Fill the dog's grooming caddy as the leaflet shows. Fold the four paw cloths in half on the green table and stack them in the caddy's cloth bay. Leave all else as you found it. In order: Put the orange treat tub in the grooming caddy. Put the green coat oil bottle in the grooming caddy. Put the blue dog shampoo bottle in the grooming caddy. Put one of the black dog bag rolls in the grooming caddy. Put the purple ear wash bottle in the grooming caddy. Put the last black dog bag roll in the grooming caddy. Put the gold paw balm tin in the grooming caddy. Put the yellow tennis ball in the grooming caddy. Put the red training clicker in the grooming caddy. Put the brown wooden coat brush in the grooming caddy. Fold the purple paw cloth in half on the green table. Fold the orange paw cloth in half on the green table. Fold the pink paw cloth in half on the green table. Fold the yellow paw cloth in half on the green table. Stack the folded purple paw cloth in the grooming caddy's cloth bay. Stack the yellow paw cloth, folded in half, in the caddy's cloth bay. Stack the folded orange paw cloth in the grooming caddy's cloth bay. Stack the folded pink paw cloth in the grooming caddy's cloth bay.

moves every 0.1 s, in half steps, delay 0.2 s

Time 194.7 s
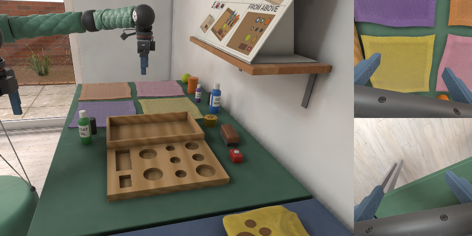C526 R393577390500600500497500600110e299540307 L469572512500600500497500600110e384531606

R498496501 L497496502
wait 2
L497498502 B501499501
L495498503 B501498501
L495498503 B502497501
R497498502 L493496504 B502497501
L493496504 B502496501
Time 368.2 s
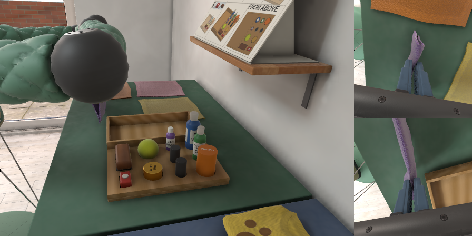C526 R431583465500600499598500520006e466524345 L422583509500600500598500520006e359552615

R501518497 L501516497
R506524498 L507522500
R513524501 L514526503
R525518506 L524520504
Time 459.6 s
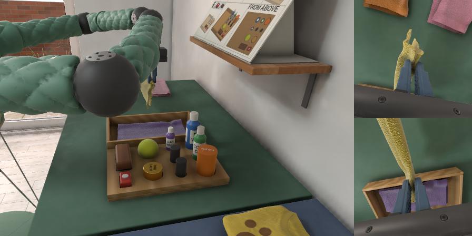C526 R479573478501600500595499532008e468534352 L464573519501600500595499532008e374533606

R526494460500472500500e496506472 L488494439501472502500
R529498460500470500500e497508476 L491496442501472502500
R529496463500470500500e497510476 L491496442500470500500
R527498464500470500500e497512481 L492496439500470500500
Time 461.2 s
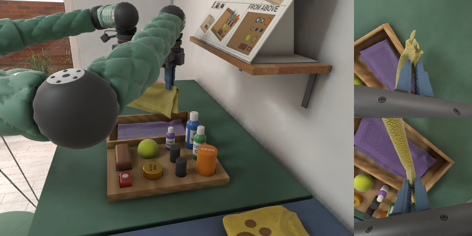C526 R498570450500600500540500592008e463537330 L459570468500600501541499591007e404523579

R520498475500470500500 L507496432499470498500
R518498477499470498500 L508498434500470500500
R517496478499472498500 L510498434500472500500
R517496478500470500500 L512496433500470500500
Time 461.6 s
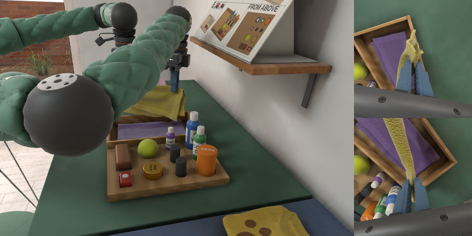C526 R503570445500600501520499598008e462537326 L460570454500600501520499598007e413520568

R515496479500470500500 L513496435499470498500e536494441
R515496479499470498500 L513498435499470498500e535496440
R512496478499472498500 L514496437500472500500e534496438
R510496479500472500500 L517496437500472500500e532498439
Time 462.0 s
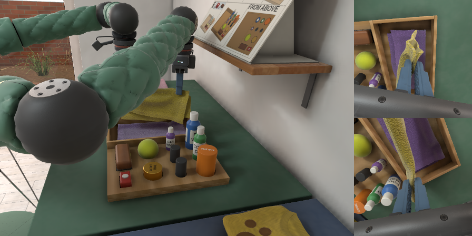C526 R506570440500600501502499600008e461538324 L463570441500600501502499600007e418519558

R510496482500476500500 L515496445499476498500
R506496487500480500500 L511498458497480499500
R503496493499488498500 L505496473498488501500
R501496497499492498500 L502496485500492500500
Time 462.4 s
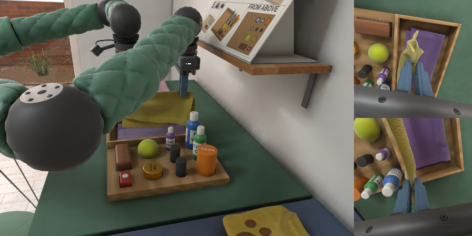C526 R509570435500600501480499598007e460539321 L467570427500600502480498598007e425516544

hold
hold
hold
hold
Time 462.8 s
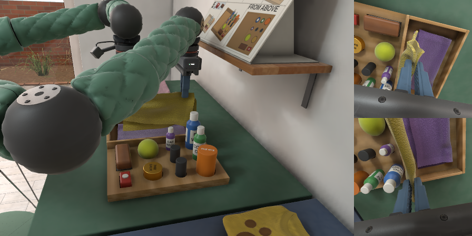C526 R510570434500600500475500597007e460539321 L468570424499600501475498597007e426516542

hold
R498498504 L496498505
hold
hold
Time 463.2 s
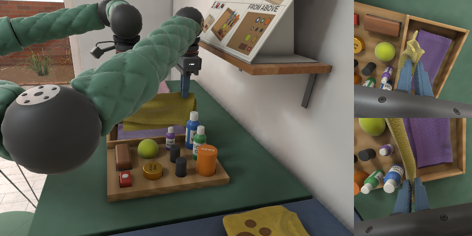C526 R510570434500600500475500597007e460539321 L468570424500600501476499597007e426516542

R497496502
hold
hold
hold
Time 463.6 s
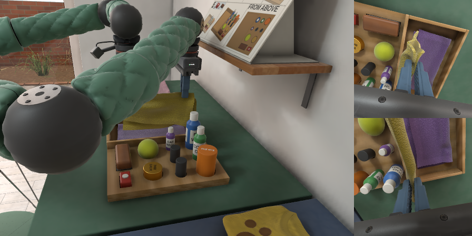C526 R510570434500600500475500597007e460539321 L468570424500600501476499597007e426516542

hold
hold
hold
hold
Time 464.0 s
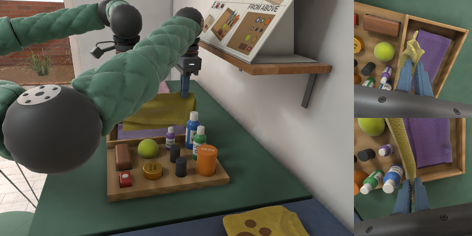C526 R510570434500600500475500597007e460539321 L468570424500600501476499597007e426516542

hold
R498498501 L497500499497500499500
R497502499 L497506499
R497512499500498500500 L496514498497498499500
R497520499 L497520495
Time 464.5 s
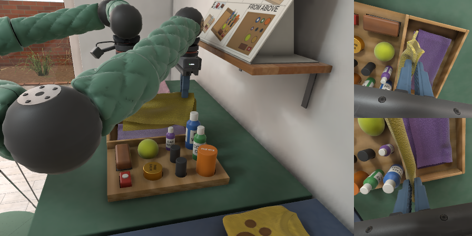C526 R510570434500600500475500597007e460539321 L468570424500600501476499597007e426516543

R498528497 L498528494
R497534495 L498534494
R497538495500498500500e500518500 L497538495500498500500e509524492
R496538498 L495538496
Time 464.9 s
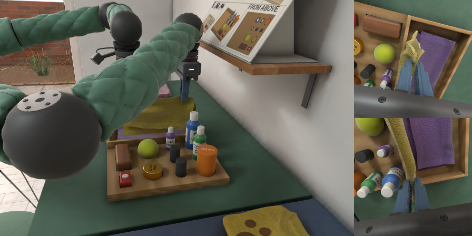C526 R510576434500600500475500597007e459542319 L468576423500600500475500597007e427520542

R494530509 L494532506
R491526520 L490526518
R489518531 L489518531
R487512536 L487512536
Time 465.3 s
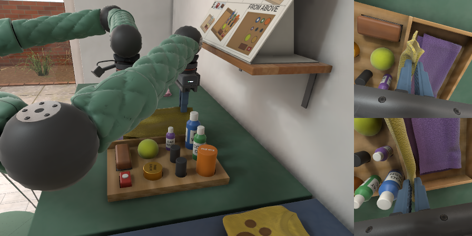C526 R509584434500600500474500597007e460544320 L467584423500600500474500597007e427524544

R487512536 L487512536
R487514536 L487514536
R488516534 L488516534
R488516534 L489516531
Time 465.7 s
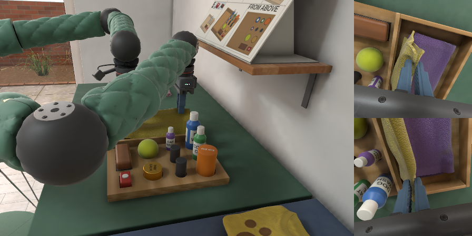C526 R507588441500600500474500597007e462546325 L465588430500600500474500597007e424526550

R490518532 L489518531
R490520532 L489520531e489516524
R490522530 L489524531
R489526528 L489526528
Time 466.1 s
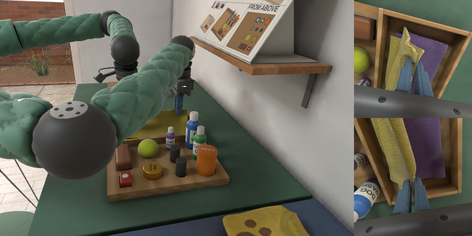C526 R506591447500600500474500597007e463548329 L464592436500600500474500597007e422528555

R492526524 L490526525
R492528524 L490528525
R492528524 L491530523
R492530521 L492530521
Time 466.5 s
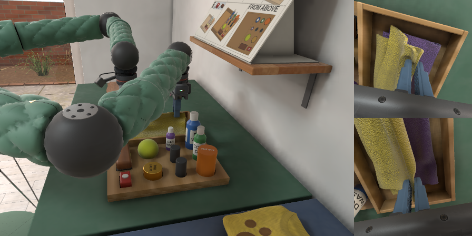C526 R504598453500600500474500597007e465551334 L462598443500600500474500597007e419532561

R494526516 L494526516
R495520510 L495520510
R495512508 L495512508
R496506505 L496506505
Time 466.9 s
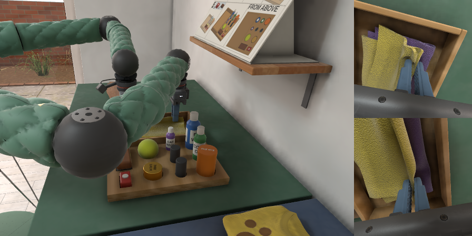C526 R503604457500600500474500597007e465554337 L461605446500600500474500597007e418535564

hold
hold
hold
R498498504500498500510 L498496504500500500510
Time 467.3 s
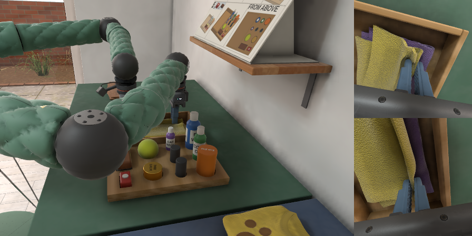C526 R503606458500600500474500597007e466555337 L461606447500600500474500597007e418536564

R497496507500500500519 L495496508500500500519
R496494509 L495492508e498500504
R495490510 L495490508e498500504
R495484508 L497484507e498500504
R496480505 L497482507e498502504
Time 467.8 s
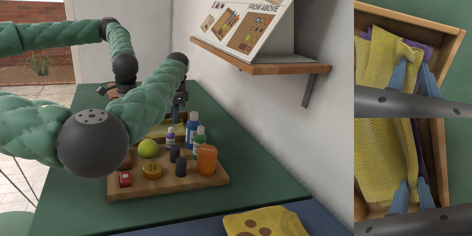C526 R503606459500600500474500597026e466555338 L461606448500600500474500597026e417535565

R498478504 L496480505e498496501
R498482504 L496484505e498500504
R497488502 L497488502
hold
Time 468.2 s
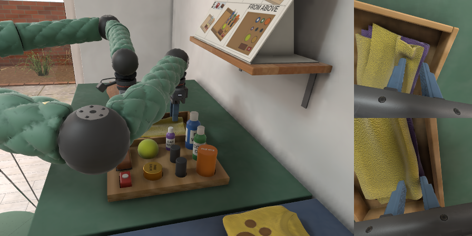C526 R502602460500600500474499597026e466553339 L460603449500600500474500597026e416533566

hold
hold
R499498498499500498497 L498498497500500500497
R500498493499500498492 L499498491500500500492
R505498485 L502498480
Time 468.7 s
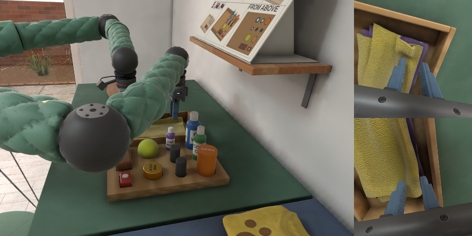C526 R502602460500600500474500597026e466553339 L460602449500600500474500597026e416533566

R507500477500500500491 L502498470499500498491
R511502469 L504502457
R513506464 L504504450
R513512464 L504510450
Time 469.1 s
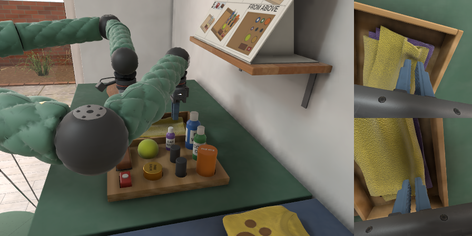C526 R504602456500600500474500597008e465553335 L461602444500600499474501597008e419533561

R508518471 L504518457
R503518486 L503522475e516514473
R501516494500500500503e500508504 L500520488500500500503e509512485
R499512498500500500503 L498512497500500500497e506516491
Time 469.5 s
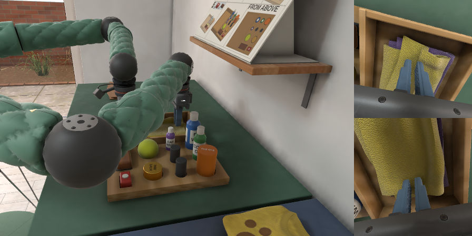C526 R506605450500600500474500597008e464555331 L462605435500600500474500597008e423535555

R499506498500500500494 L496510498
hold
hold
L498500501500500500505
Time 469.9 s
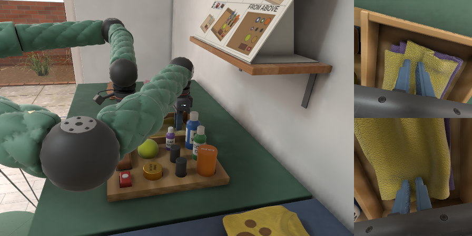C526 R506608449500600500474500596011e463555330 L462608433500600500474500597001e425536552

R497500502500500500506
hold
R498500501
hold
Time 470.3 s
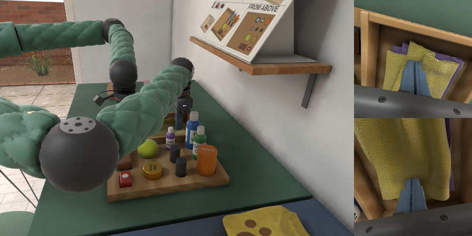C526 R507608449500600500474500597001e463555330 L462608433500600500474500597002e425536552

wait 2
L499500498500498500500
R498498504500498500500
R498498504500496500500 L501498497500496500500
R499500506500496500500 L504498495499496498500
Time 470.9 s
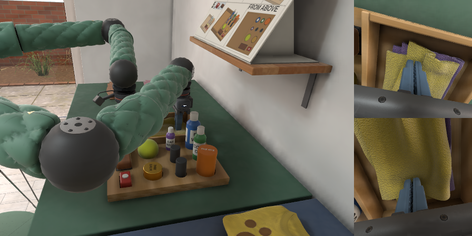C526 R507608449500600501474499596003e463555330 L462608433500600500474500596002e425536552

R500500507499494498500 L506500494499494498500
R500498507499494498500 L507500493500494500500
R500498507500494500500 L507498493500494500500
R500498507500494500500 L507498493500494500500
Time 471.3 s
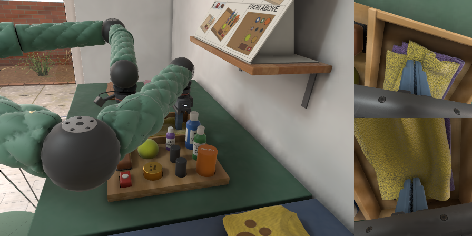C526 R507608450500600500470500595003e464555331 L464608432500600500470500595002e426536550

R500500507500492500500 L507500493500494500500
R500498507500492500500 L507500493497494499500
R500498507500494500500 L506498491497494499500
R498498508500494500500 L505498492500494500500
